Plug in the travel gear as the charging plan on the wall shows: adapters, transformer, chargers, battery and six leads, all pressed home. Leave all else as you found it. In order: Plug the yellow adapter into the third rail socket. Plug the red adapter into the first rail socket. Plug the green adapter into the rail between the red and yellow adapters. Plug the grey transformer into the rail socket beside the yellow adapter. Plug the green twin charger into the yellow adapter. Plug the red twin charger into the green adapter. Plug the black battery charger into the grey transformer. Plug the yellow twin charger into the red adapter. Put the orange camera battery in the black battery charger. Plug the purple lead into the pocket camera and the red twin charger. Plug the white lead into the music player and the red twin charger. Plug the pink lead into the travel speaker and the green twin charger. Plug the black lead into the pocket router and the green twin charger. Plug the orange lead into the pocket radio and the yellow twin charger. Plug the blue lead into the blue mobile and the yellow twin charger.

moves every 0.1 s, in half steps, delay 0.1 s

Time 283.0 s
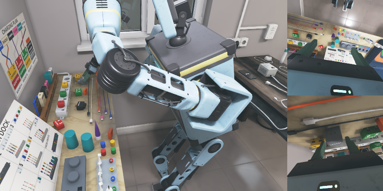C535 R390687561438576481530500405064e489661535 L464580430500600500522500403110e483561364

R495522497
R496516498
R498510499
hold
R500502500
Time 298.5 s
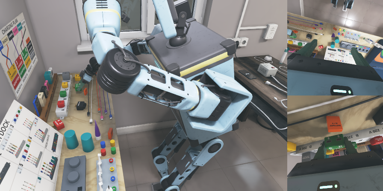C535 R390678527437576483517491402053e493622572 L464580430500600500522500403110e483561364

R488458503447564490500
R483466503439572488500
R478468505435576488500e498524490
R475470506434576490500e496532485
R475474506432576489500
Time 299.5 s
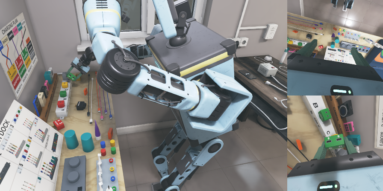C535 R377662530430569483429435526053e489635563 L464580430500600500522500403110e483561364

R465488508427572489500
R465496508427570489500e477544451
R465504508429568490500
R468512507437558492500
R472512507450546494500
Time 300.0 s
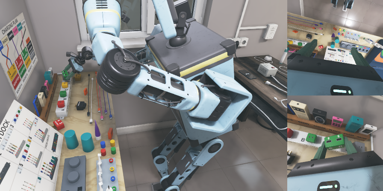C535 R369661531426566483459477588053e483646551 L464581430500600500522500403110e483561364

R480514506467532495500
R485512504481518498500
R493508501492508498500
hold
R500500500500500500500
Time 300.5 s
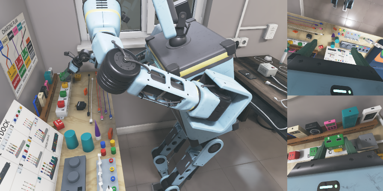C535 R365664532425564484478500598053e481648546 L464580430500600500522500403110e483561364

hold
hold
R500504500
R500508500
R501512498499500502500
R503510499501500503500
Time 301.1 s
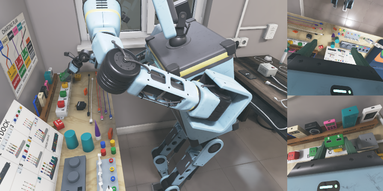C535 R365665532425564483478500598053e481648546 L464580430500600500522500403110e483561364

R502510501501500503500
R499510502
R500512500
R500512500
R500512500
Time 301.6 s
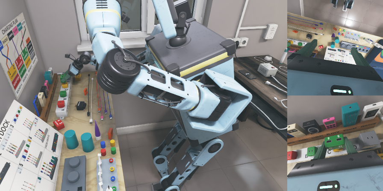C535 R365669532424563483478499598053e482649546 L464580430500600500522500403110e483561364

R500512500
R500512500
R500514500
R502518501
R502522501
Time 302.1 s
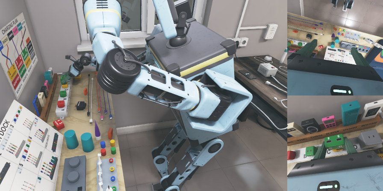C535 R365670532424562483478499598053e483650545 L464580430500600500522500403110e483561364

R500520500
R500524500
R500528500
R500532500
R500536500
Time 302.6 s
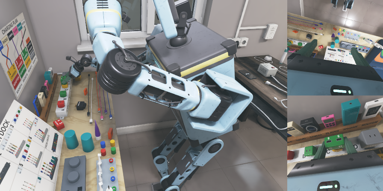C535 R365672532423561483478499598053e483651545 L465580430500600500522500403110e483561364

R500540500
R500544500
R500550500
R500554500
R495506502500500500500 L492502503
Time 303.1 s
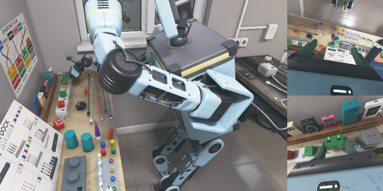C535 R365672532422560483478499598053e484651545 L465580430500600501522501403110e483561364

hold
hold
hold
hold
hold
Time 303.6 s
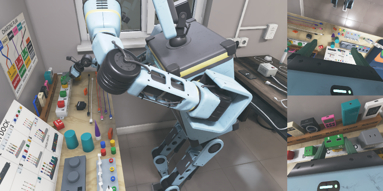C535 R365672532422560483478499598053e484651546 L465580430500600500522500403110e483561364

hold
R496510503
R496514503
R496518503499500497500
R494520504496500494500
R494520504497500492500
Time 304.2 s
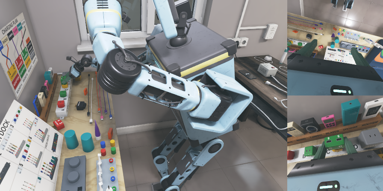C535 R365672533423561482478501598053e483650545 L465580430500600500522500403110e483561364

R495522502501500489500
R495524502507500490500
R496526500509500495500
R497526501509500500500
R497526501506500505500
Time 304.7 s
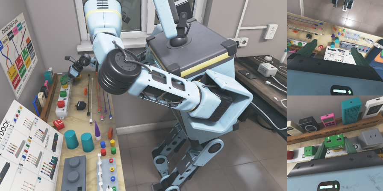C535 R364672532425564484478498597053e482649545 L465581430500600500522500403110e483561364

R499524502502500505500
R498524504496502505500
R496526505496502500500
R494528504499500493500
R495530502502500492500
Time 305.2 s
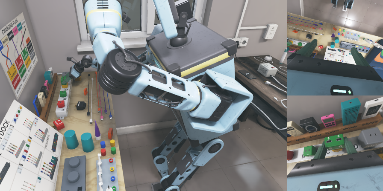C535 R365672532423561483478499598053e483650545 L465580430500600501522501403110e483561364

R495534502 L494502504
R496540503
R496544503
R495550502
R495554502
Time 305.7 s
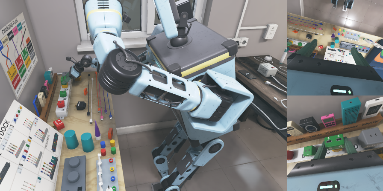C535 R365673532422560483478499598053e483650545 L465580430500600501522501403110e483561364

R496558503
R496560503
hold
R498560504
hold
hold
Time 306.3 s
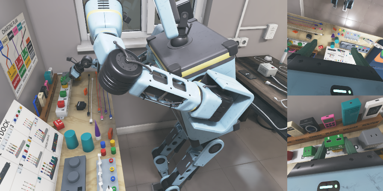C535 R364673532421559483478499598053e484651545 L465581430500600501522501403110e483561364

R498560504503500488513
hold
R488518501
hold
hold
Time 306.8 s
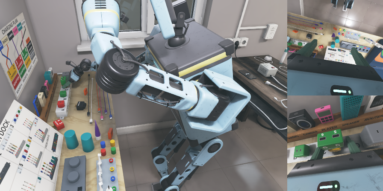C535 R364680533424563484478499598066e483651544 L464580430500600500523500403110e483561364

hold
R500504500
R502498501
R506486501
R512474499502498501500
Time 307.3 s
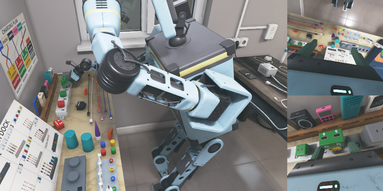C535 R365678533424563484478499597066e483651545 L464580430500600500522500403110e483561364

R516466494506492501500
R519456485517480502500
R521452470531466504500
R522452455546452507500
R523452438554440508500e493468523
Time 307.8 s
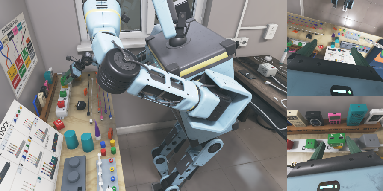C535 R369666529426564482457476587068e485646552 L464581431500600500522500403110e483561364

R528460420558430508500e488468516
R522466426561428512500
R520478427560426513500
R520488425560426513500
R520492421559426515500
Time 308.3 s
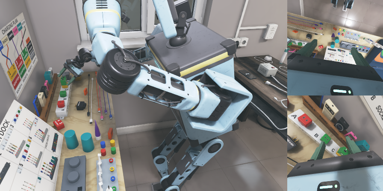C535 R376658506435570472425434510066e480638555 L464581430500600500522500403110e483561364

R520496417556424518500
R519502416553424519500
R517506419551424518504
R517510419550422520500
R517514419549422522500
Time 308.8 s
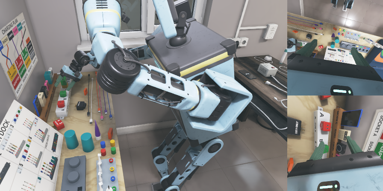C535 R381659486443574466455436438070e473633550 L464581430500600500522500403110e483561364

R515516418548420525500
R514520420545420526500
R512528424543420525500
R511534427542422527500
R510542429538424527500
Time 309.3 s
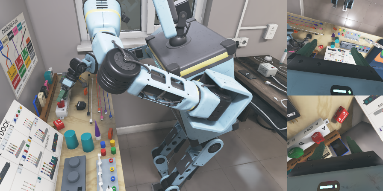C535 R384665464452577459528470409070e465632541 L464581430500600500522500403110e483561364

R508550433533430525500
R506550441525444521500
R505544449519462516500
R503534461512478508500
R502522477
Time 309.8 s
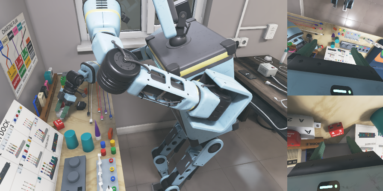C535 R386677449458579456569497428070e461634531 L464581430500600500522500403110e483561364

R501510489500498500500
hold
hold
R497512496499500502500
R494524495499502506500
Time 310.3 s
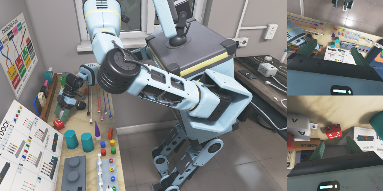C535 R386679447458579456570497428070e461635530 L464581430500600500522500403110e483561364

R493538492499502506500
R491542491499502506500
R493542492499502506500e501508489
R495532493e497502492
R495520497e496498494
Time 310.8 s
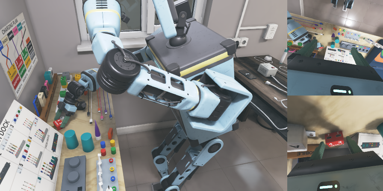C535 R384690445453576456569500427070e461638527 L464581430500600500522500403110e483561364

R498514499e495498496
R498506499e498496499
hold
hold
hold
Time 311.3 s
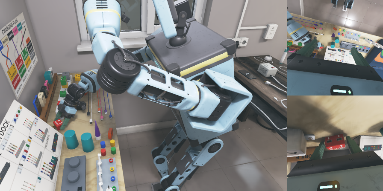C535 R383691445453576456569500427070e461637526 L464581430500600500522500403110e483561364

R500500500500500500460
R500500500500500500460
R500500500500500500460
R499500502500500500490
R501498503500500500490
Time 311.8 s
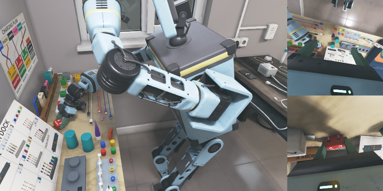C535 R383691445453576456569500428053e461637526 L464581430500600500522500403110e483561364

R503490504500500500490
R504478502
R506462505498502499500
R508448511497506496500
R507440519492516494500
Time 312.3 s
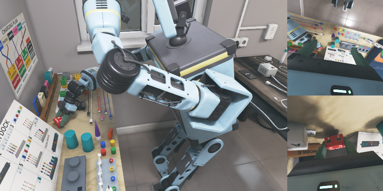C535 R385683447453576456567499426053e461635530 L464581430500600500522500403110e483561364

R504440524484528488500
R499448530474546481500
R494456535467560475500
R490464539460570472500
R488468543456576472500
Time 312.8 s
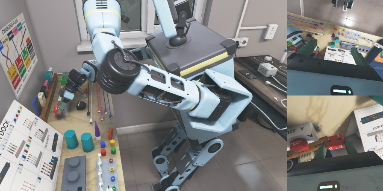C535 R384670455448575459525468409053e463634537 L464581430500600500522500403110e483561364

R489474546454578471500
R486476547451576472500
R485480549450576474500e521526508
R487484549450576476500
R487486549450576476500
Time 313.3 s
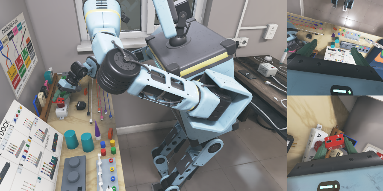C535 R381664468440572465454433441053e469639540 L464581430500600500522500403110e483561364

R486484553447576477500
R486486551446574478500
R486490551445574480500
R486492551444572482500
R486494553442572483500e523534489
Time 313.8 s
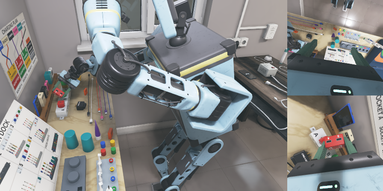C535 R377661482433569473425437522053e474645540 L464581430500600500522500403110e483561364

R486494553441572485500e522538482
R486498551441572485500
R486502553442570487500
R486508556443566490500
R488514552451554492500
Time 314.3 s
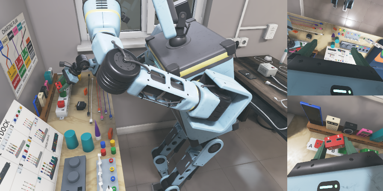C535 R373661497427566480457479588053e479654535 L464581430500600500522500403110e483561364

R489516546461542494500
R490514535477526498500
R494510526489514499500
R498504514496506500500
hold
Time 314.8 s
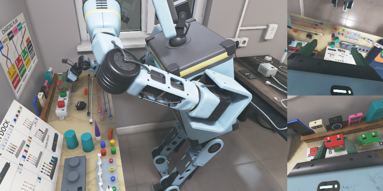C535 R371664506425564483478500598053e482657533 L464581430500600500522500403110e483561364

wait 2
R501502498
R501506498
R501510498
R501512498
R500512500502500501500
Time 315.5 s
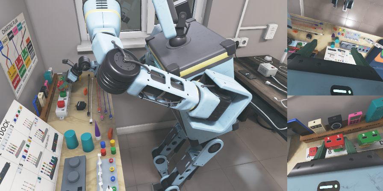C535 R371666505425564483478500598053e482658533 L464581430500600500522500403110e483561364

R500510500
R500510500
R500512500
R500512500
R503512499e506506492
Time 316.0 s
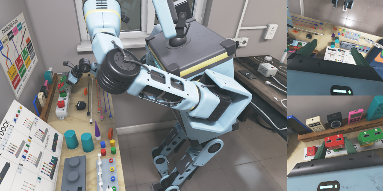C535 R371669506425564484478499598053e483659533 L464581430500600500522500403110e483561364

R503512499
R500516500
R500518500
R500518500
R500520500
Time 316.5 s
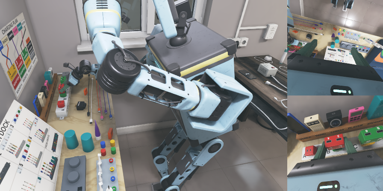C535 R371671505424563484478499598053e484660532 L464581430500600500522500403110e483561364

R502524501
R502528501
R500532500
R500536500
R500538500
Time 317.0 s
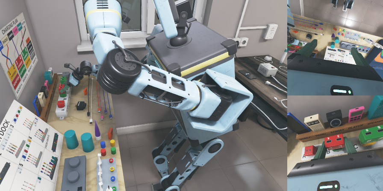C535 R371672505423562483478499598053e485660532 L465581430500600500522500403110e483561364

R500538500
R500542500
R499546502
R499550502
R499552502
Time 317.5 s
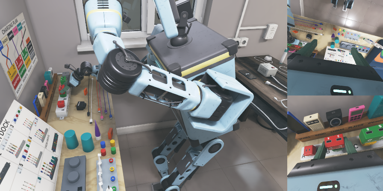C535 R371672505422561483478499598053e486660532 L465581430500600501522501403110e483561364

R495504502501500498500 L492502503
hold
hold
hold
hold
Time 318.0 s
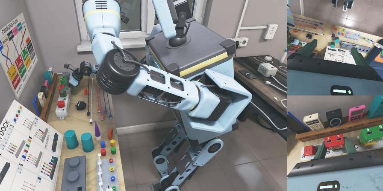C535 R371672505423562483478499597053e485660532 L464581430500600500523500403110e483561364

hold
R498502499500500500500
hold
hold
hold
R499502502500500500513
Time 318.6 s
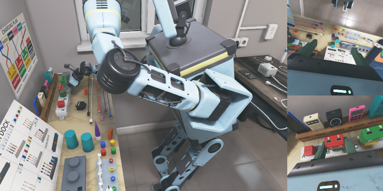C535 R371672505423562483478499597053e485660532 L464581430500600500522500403110e483561364

hold
hold
R500500500
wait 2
R500500500
R502496501
R506488501502500501500
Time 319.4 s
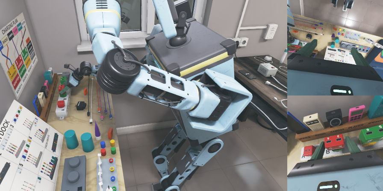C535 R371672505423562483478499597066e485660532 L464581430500600500522500403110e483561364

R513478502504498502500
R518472500510492503500
R523470498523482502500
R529480492539470503500
R530490488556458505500
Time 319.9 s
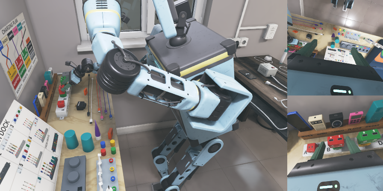C535 R375665505423562484469486594066e487657539 L464581430500600500522500403110e483561364

R532502484566448505500
R533508483573442506500
R534512481574438507500
R532512480573438504500
R531512482572438503500
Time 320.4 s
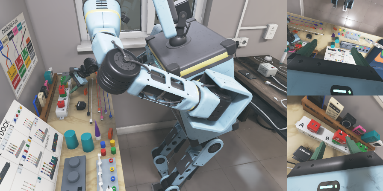C535 R384666501426566488435436541066e486647552 L464581430500600500522500403110e483561364

R533512483572436503500
R533514483572436502504
R533514483571434501500
R532514480569434500500
R531514482569434500500
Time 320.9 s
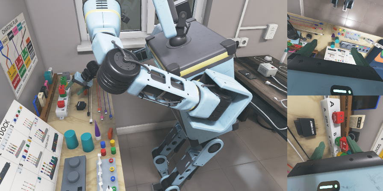C535 R393670496430571492439435454070e483637558 L464581430500600500522500403110e483561364

R531514482570434498500
R534514481568432497500
R533516483562436496500
R530516483551446496500
R526514484539458497500
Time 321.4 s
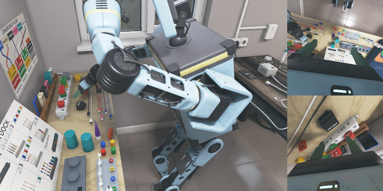C535 R402674491434575497486483402070e479632558 L464581430500600500522500403110e483561364

R520512485525474499500
R515510492513486500500
hold
hold
hold
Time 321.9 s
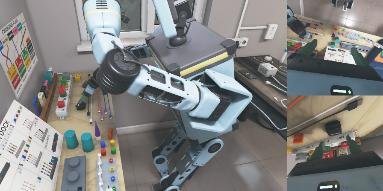C535 R406676489435576498503500400070e479632558 L464581430500600500522500403110e483561364

R496510498
R495520497
R492534498
R488544501
R489546499
